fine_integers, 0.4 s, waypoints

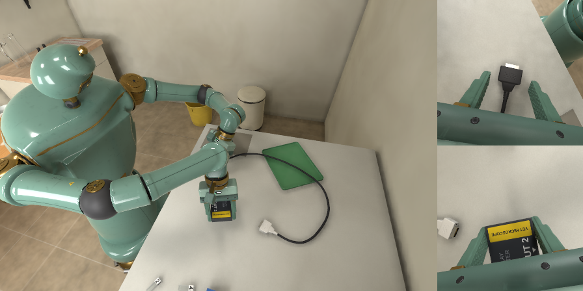R 659 -10 66, 20 -31 -93, -87 -50 -2, 65. L 517 187 40, -25 -45 -86, -88 47 0, 61. Camera 837 -285 718, -36 60 -72, 89 45 -7
65892,-955,6583,25376,-14716,4990,6504,51674,18738,4017,13648,-22715,3751,6115

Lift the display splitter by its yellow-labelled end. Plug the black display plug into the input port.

65875,-949,6642,25388,-14722,4969,5505,51136,17781,1600,13646,-22708,3747,6115
